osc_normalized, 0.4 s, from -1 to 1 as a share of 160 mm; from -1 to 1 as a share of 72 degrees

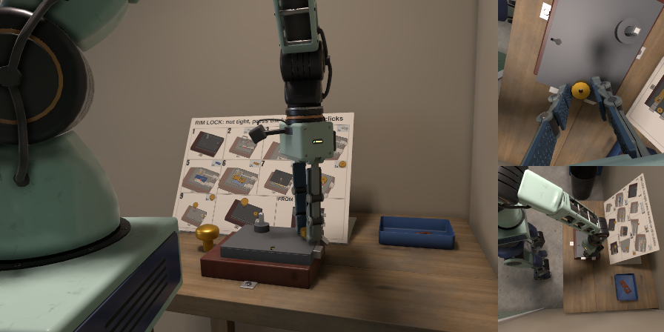R 387 -240 82, 0 0 -100, 91 42 0, 35. Base. Camera -299 -247 304, 97 15 -16, 15 -99 -5

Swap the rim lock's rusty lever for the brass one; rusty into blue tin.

[0.000, 0.000, 0.000, 0.000, 0.000, 0.003, 0.80, 0.000, 0.000, 0.000]
